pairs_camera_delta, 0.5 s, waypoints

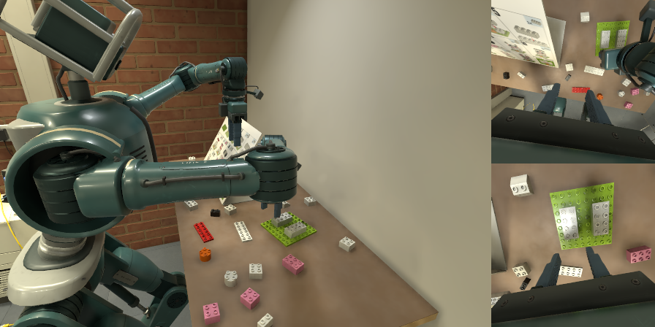R 78 142 821, 0 92 40, 63 31 -72, 48. L -34 -75 824, -1 92 39, 30 37 -88, 49. Base. Camera 1287, 0 -92 -39

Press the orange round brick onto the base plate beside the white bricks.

R: position x=-166 y=+47 z=-103 rotation rx=-0.4 ry=-15.7 rz=-6.3 | L: position x=+0 y=+0 z=+0 | base forward=+0 left=+0 turn_left=+0.0
